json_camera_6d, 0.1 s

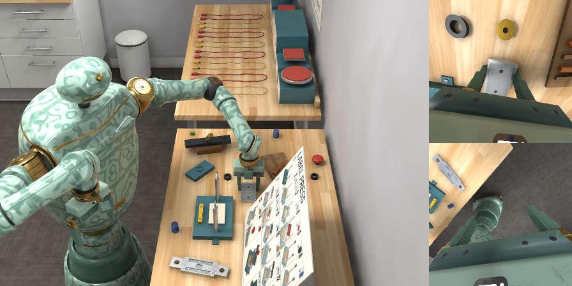R -316 223 1374, 3 79 61, -55 52 -65, 110. L 129 167 1967, 3 79 61, 100 2 -7, 56. Base. Camera 2147, -3 -79 -61
{"right": {"position": [-0.316, 0.223, 1.374], "rotation": [0.836, 0.315, -0.449, -0.548, 0.522, -0.654], "gripper": 0.110}, "left": {"position": [0.129, 0.167, 1.967], "rotation": [0.070, -0.607, 0.791, 0.997, 0.018, -0.074], "gripper": 0.056}, "base": [0.000, 0.000, 0.000]}

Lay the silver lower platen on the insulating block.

{"right": {"position": [-0.316, 0.223, 1.374], "rotation": [0.836, 0.315, -0.449, -0.548, 0.522, -0.654], "gripper": 0.110}, "left": {"position": [0.127, 0.152, 1.955], "rotation": [0.070, -0.607, 0.792, 0.997, 0.016, -0.075], "gripper": 0.046}, "base": [0.000, 0.000, 0.000]}
